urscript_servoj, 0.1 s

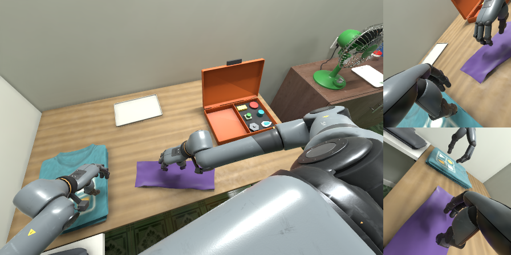R joints 23 61 -74 116 29 -27 16, 405 -104 61, 2 1 -100, 50 87 2, 50, tips 17 14 124, 27 80 125, 6 80 125, -16 80 121. L joints 6 61 -46 125 28 -46 26, 445 167 131, -2 2 -100, -81 59 2, 40, tips 17 -19 124, 26 -75 125, 6 -75 124, -15 -75 121. Torso joints 809. Base. Camera 115 -34 754, 51 -28 -81, -47 -88 0
servoj([0.3969, 1.0659, -1.2849, 2.0252, 0.5022, -0.4771, 0.2788]) # right
rq_move(123) # right
set_thumb([0.017, 0.014, 0.124]) # right
set_index([0.027, 0.080, 0.125]) # right
set_middle([0.006, 0.080, 0.125]) # right
set_ring([-0.016, 0.080, 0.121]) # right
servoj([0.1068, 1.0689, -0.8082, 2.1761, 0.4943, -0.8023, 0.4494]) # left
rq_move(149) # left
set_thumb([0.017, -0.019, 0.124]) # left
set_index([0.026, -0.075, 0.125]) # left
set_middle([0.006, -0.075, 0.124]) # left
set_ring([-0.015, -0.075, 0.121]) # left
set_torso([0.809])
set_base([0.000, 0.000, 0.0000])

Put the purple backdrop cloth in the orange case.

servoj([0.4211, 1.0680, -1.3054, 2.0223, 0.5296, -0.4607, 0.2470]) # right
rq_move(122) # right
set_index([0.027, 0.079, 0.125]) # right
set_ring([-0.016, 0.080, 0.120]) # right
servoj([0.1049, 1.0694, -0.8077, 2.1786, 0.4922, -0.8029, 0.4507]) # left
rq_move(147) # left
set_thumb([0.016, -0.018, 0.123]) # left
set_base([0.000, 0.000, -0.0003])
